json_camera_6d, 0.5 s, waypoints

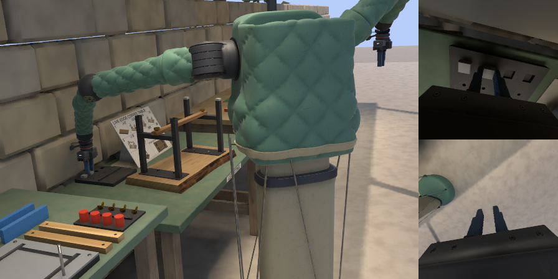R 879 -386 2184, 6 96 27, 68 -23 69, 22. L -634 169 2269, 6 96 27, 38 -27 88, 24. Base. Camera 1491, -6 -96 -27
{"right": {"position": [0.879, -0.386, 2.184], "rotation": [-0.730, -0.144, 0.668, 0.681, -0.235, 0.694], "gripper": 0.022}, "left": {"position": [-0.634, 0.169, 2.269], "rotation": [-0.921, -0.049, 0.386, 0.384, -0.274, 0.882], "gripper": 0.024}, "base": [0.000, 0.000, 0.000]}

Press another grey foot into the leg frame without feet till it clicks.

{"right": {"position": [0.878, -0.386, 2.184], "rotation": [-0.730, -0.145, 0.668, 0.681, -0.235, 0.693], "gripper": 0.022}, "left": {"position": [-0.631, 0.148, 2.260], "rotation": [-0.916, -0.052, 0.397, 0.395, -0.272, 0.877], "gripper": 0.000}, "base": [0.000, 0.000, 0.000]}
